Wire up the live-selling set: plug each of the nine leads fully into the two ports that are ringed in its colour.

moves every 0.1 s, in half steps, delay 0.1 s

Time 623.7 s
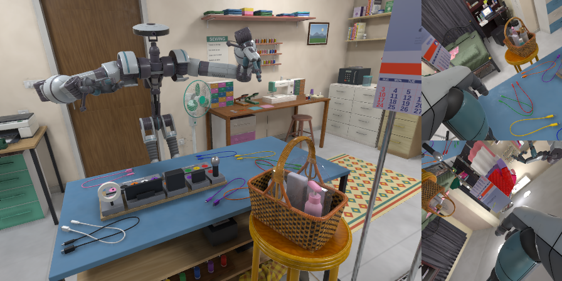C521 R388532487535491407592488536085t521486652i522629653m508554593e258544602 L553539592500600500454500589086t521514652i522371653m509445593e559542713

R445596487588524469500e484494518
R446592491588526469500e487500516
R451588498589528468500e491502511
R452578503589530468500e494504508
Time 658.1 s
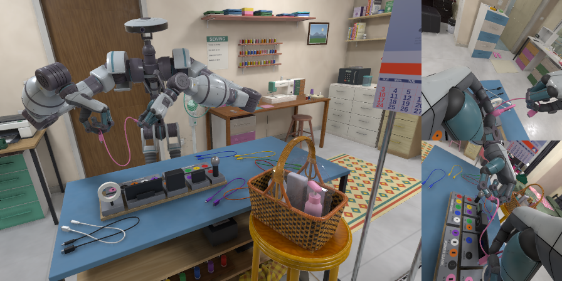C521 R385575470500600493600500496000t524546633i527567636m509554583e284567537 L420571486421561493475478594000t524455633i527431636m509444579e547567579

R497628503 L499574501e499532521
R497632503m500500501 L499578501e500530523
R497630503 L499576501
R499618504 L500570503501500501500
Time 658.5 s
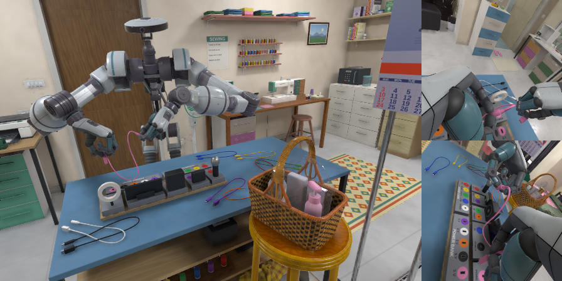C521 R385601470500600493600500496000t524546633i527567636m509554584e281577545 L420586487421561493475478594000t524455633i527431636m509444579e546573583

R500600503 L500558503
R500570500 L499540501
R500544500 L500526500
R500520500 L500512500
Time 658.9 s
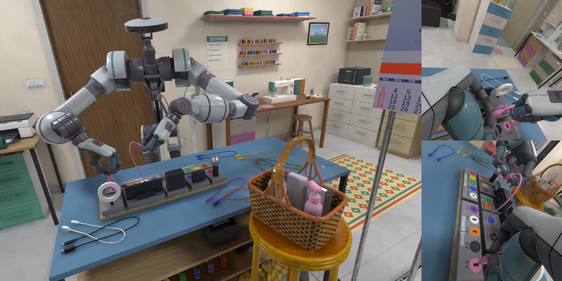C521 R384619471500600493600500496000t524546633i527567636m509554584e281585550 L420597487421560494475478594000t524455633i527431636m509444579e545579586

hold
hold
hold
R503502500499504499500
R503504500496508496500
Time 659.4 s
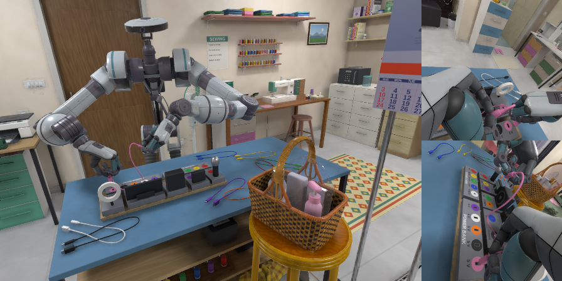C521 R384621471500600493600500496000t524546633i527567636m509554584e281585551 L420597487421560493475478594000t524455633i527431636m509444579e545580587

R503506500494512494500
R503506500494512492500e484502518
R503508497496510493500
R503512497496508496500
